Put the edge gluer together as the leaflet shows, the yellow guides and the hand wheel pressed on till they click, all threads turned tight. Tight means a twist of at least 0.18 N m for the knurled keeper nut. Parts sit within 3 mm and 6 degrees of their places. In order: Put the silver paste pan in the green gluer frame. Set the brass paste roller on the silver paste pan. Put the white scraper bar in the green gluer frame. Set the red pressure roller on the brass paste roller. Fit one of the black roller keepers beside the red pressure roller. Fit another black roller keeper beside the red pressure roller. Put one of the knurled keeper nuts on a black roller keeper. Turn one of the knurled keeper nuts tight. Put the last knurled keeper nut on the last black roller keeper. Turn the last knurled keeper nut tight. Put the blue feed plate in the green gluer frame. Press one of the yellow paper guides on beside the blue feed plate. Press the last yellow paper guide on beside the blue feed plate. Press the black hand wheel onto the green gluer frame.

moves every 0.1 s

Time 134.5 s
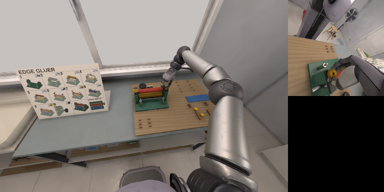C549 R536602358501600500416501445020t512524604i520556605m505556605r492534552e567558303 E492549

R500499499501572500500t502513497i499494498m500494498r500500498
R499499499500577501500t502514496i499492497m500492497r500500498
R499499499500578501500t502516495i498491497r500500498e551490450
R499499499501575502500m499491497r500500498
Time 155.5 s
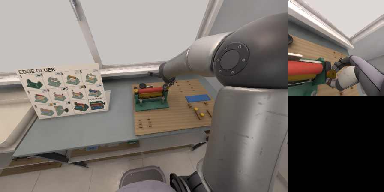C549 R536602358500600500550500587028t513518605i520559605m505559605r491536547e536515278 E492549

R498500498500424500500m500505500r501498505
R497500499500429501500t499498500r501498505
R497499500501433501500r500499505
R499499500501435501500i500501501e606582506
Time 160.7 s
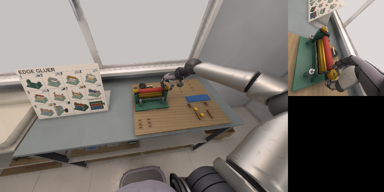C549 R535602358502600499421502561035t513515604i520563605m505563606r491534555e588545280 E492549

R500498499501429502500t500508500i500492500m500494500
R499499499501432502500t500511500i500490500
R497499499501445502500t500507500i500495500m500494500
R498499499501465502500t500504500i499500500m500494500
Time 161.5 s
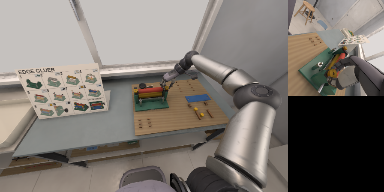C549 R536602357499600500401499487019t513524604i520555605m505556605r491534553e580554293 E492549

R499498499500503499500t500512497i499494499m500495498
R499498499500519499500r500500498
R499499499500538499500r500500498
R499499499500557499500r500500498e531489465
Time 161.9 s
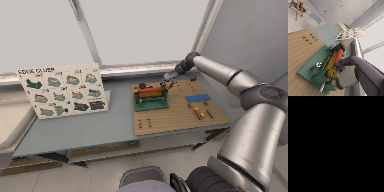C549 R536602358501600500401501511020t513523604i520555606m506556605r491534551e583552290 E492549

R499499499500567500500r500501498
R499499499501570501500i499493498r500501498
R498499499501568501500t501514496i499492498m499493498r500501498
R497499499501566501500t501516495i499491497m499492497r500501498e468434480
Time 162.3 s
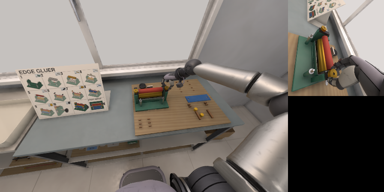C549 R535603358502600499435502576019t511524604i520555605m505556605r491535548e588545280 E492549

R498499500501564501500t502514496i499493498m500493498
R500499500501563501500t504516495i498493498m500492497r500501499
R501498500501562501500t507517494
R501498500501561500500e386453497
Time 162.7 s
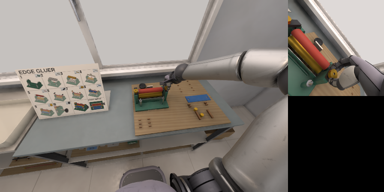C549 R536603357500600499497501600018t508525603i520555605m505556605r491536547e566521276 E492549

R500498500501547500500t509516495i498492498
R499498500501529499500
R499498500501513500500
hold
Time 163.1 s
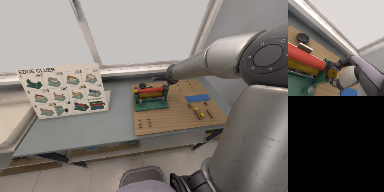C549 R536603357500600500529500596018t508525603i520555606m505555605r491536547e544514276 E492549

Rt511516495i498490497
hold
R498498500500499500500t507510498i499494499m500496499
R497499500500494500500t501502500i500499500m500499500
R497500500500484500500t500499500i500501500m500501500
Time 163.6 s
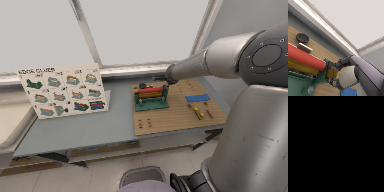C549 R536603358500600500528500596019t508524604i520555606m505555605r491536547e544514276 E492549

R497500499500466500500t500498500i500503500m500503500
R497500499500451500500t501497500i500504500m500504500
R498500499500441500500t502494500i500507500m500506500r500499501
R500500499500438500500t503493501i500507500m500508500r500499504
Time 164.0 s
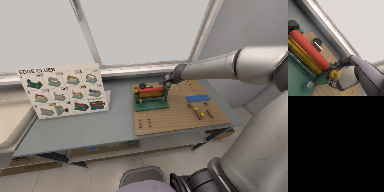C549 R535603357500600499484501599027t508520604i520560606m505560605r491536547e567521277 E492549

R502499499501437500500t504495501m500505500r500498505
R503498499501437500500m500501500r500498505
R503498499501435501500t502499500m500499500r500499504
R503498499501434501500r500500503
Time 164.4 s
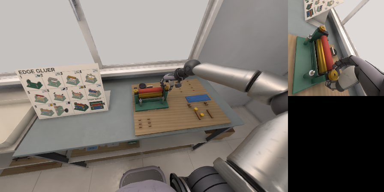C549 R535603357501600498425502566037t512515605i520565606m505564605r491534553e588545280 E492549

R501499499501433501500
R500499500501433502500
R498499499501432501500r500500501
R498499499501432501500
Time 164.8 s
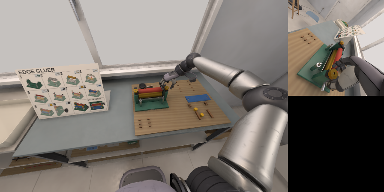C549 R536603357501600499400501499037t512515605i520565606m505564605r491534555e582553291 E492549

R499499499500433501500
R499499499500438501500t501505500i499493499m500495500
R499499499499456501500t501512500i499487499m500488500
Rt501507500i500493500m500493500
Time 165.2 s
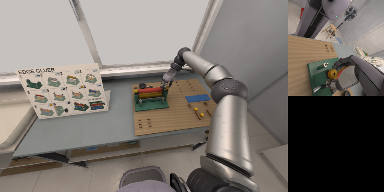C549 R536603357500600500423500436027t513519605i520558605m505559605r491534555e566557303 E492549

R500498498500491500500t501512497i499495499m500495498r500500499
Rt502524490i499490496m500492495r500500497
Rt504536482i498483493m499485492
R499498499t505536482i498482493m499484493
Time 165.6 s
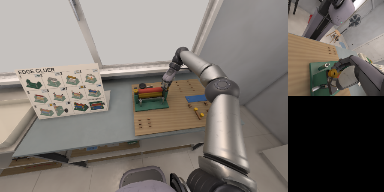C549 R536603357499600500428499430018t512524604i520555605m505555604r491534553e563557303 E492549

R501497500t506536481i497480492m499483492r500500498
R502498501500504499500t506536481m500483493r500500498
R502498501500519499500r500500498
R502498500501536499500t506535482r500500498e537494481
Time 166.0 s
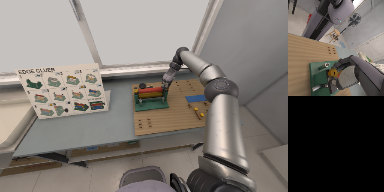C549 R536603358500600499425500434017t512525604i520555605m505555605r491534551e564557304 E492549

R503498500501549500500t506533483i497480492r500501498
R502498499501555500500t507532484i497481493m499483492r500501498
R502498500500558500500t510529487i496483494r500501498
R501498500500555501500t512527488i496485494
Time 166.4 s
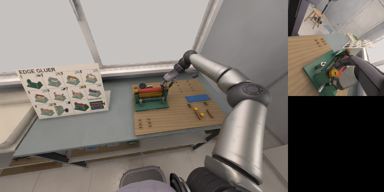C549 R537603357501600499402501482016t509527603i521553605m506559605r491535548e579554295 E492549

R500498502501540501500t510524490i496487495r500501499
Rt510523490m498481492r500501499
Rt510522491i497488496
hold
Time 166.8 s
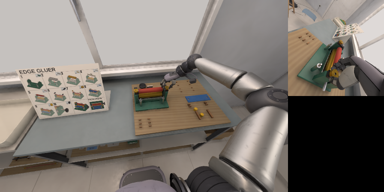C549 R537603357500600499401500514016t509527603i520552605m505559606r491536547e586553288 E492549

Rt511523490
hold
R500499503501499500500t505511497i498494498m500491497
R497499502501495500500t499500500i499500500m501500500
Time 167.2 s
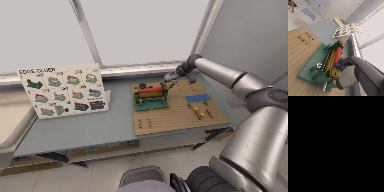C549 R537603357500600499401500514017t510527603i521553605m505559606r491536547e586552288 E492549

R496499501501483500500t499498500i500501500m500502500
R497499501500470500500t499498500i500503500m499503500
R498499501500458500500t500497500i500503500m499504500
R498499500500452500500t501491500i500509500m500507500r500499502
